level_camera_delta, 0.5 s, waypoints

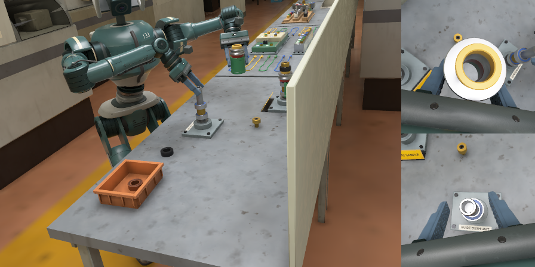R -58 448 1321, 60 79 -8, -15 1 -99, 63. L 101 394 1429, 4 79 -61, -100 0 -6, 57. Base. Camera 617, -5 43 90, 99 11 0

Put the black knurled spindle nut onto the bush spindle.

R465466451492484518509 L489494493500500500490 B500500500
